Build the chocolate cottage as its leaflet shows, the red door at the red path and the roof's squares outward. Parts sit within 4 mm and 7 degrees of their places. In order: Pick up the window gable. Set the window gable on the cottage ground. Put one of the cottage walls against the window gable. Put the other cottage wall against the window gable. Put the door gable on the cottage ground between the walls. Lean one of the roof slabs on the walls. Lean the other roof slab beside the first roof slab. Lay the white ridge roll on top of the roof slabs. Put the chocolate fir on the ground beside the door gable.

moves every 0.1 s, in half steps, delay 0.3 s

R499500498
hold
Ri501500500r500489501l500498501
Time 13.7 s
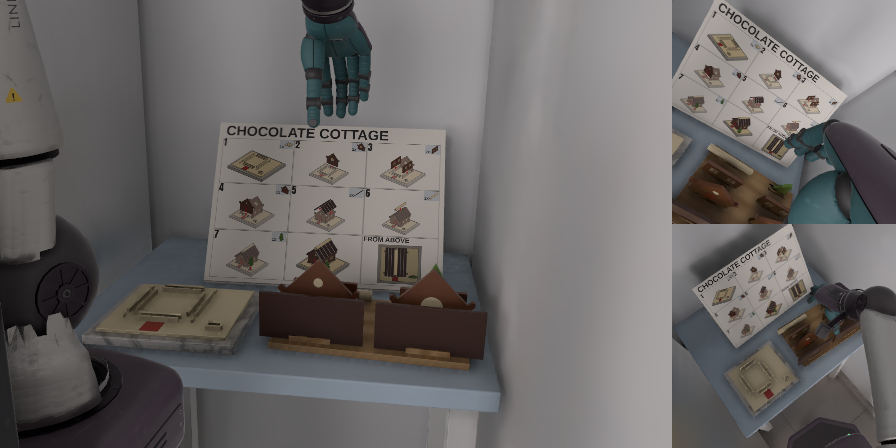C516 R497521463500600500519500598096t515488623i521606624m504606625r487607622l472604602e435459371

Ri502500500m501500500r500458494l502476507
R502498499m502500500r502436467l506446496
Rm502500500r503447447l507438468
Ri501500500r502475452l504460454
hold
Rl501500485
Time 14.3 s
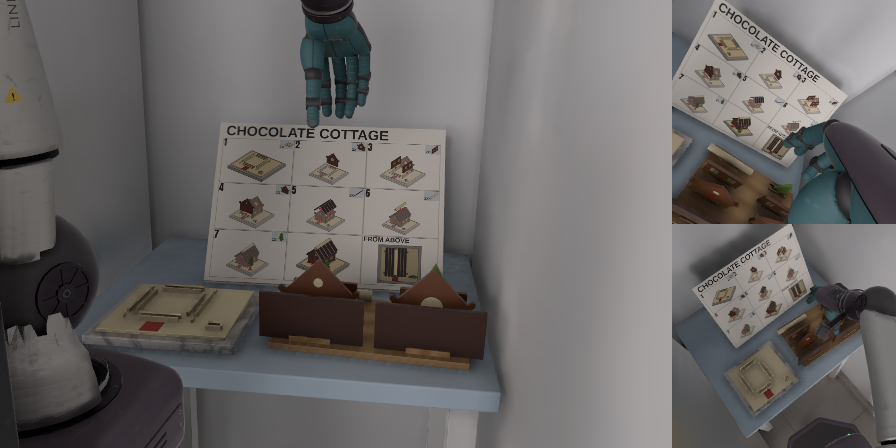C516 R497521463500600500519500598096t515488623i523605624m505606625r488565615l474579609e435459371

Rr500500498l501500497
Rl501500498 B497496500
B490486500
Rr500500499l500500498 B480473501
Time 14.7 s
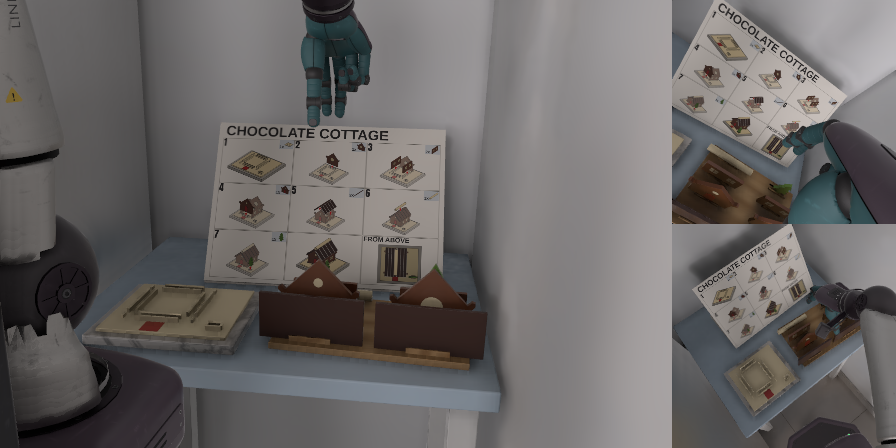C516 R497521463500600500519500598096t515488623i524605624m506606625r490540567l478539563e435459372

Rl500500498 B472462501
B468457501
B469459500
B474466500
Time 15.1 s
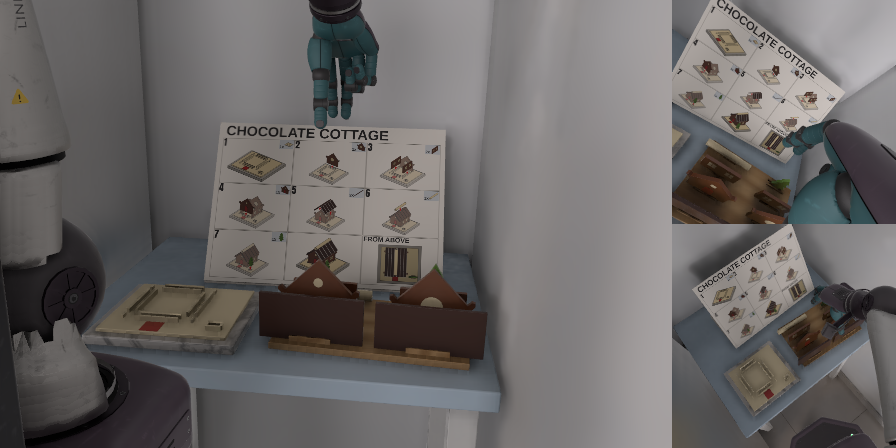C516 R501521459500600500519500598096t515488623i524605624m506606625r490540566l479539562e440459367

B482477500
B492490501
hold
hold
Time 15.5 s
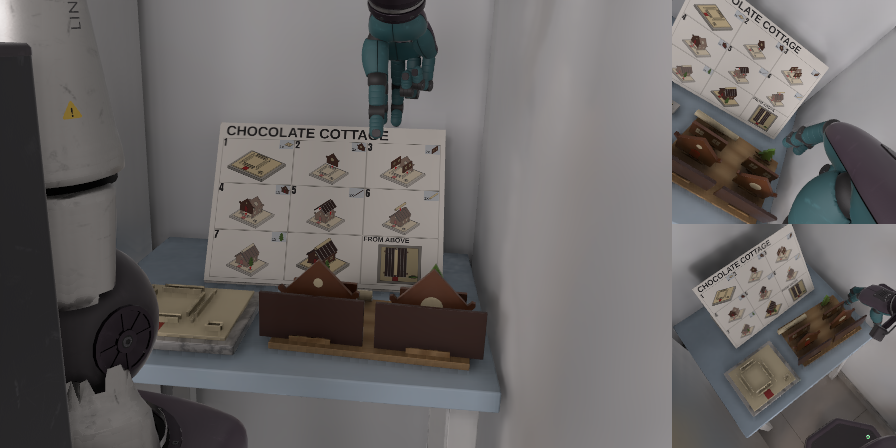C516 R516521442500600500519500598096t515488623i524605624m506606625r490540566l478539560e454459351

hold
hold
hold
hold
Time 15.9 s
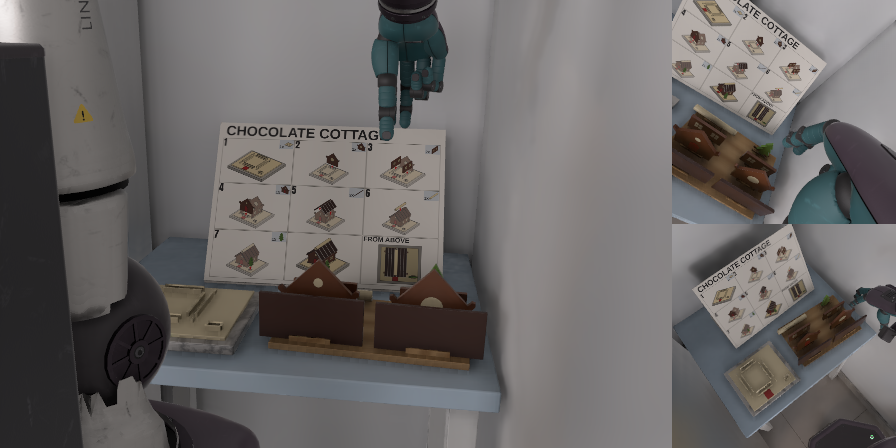C516 R517521440500600500519500598096t515488623i524605624m506606625r490540566l478539560e456459348

R499500498
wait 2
R508506509t500511501i500485501m500488500
R518516523
R535532546t500513501i500487500m500488500
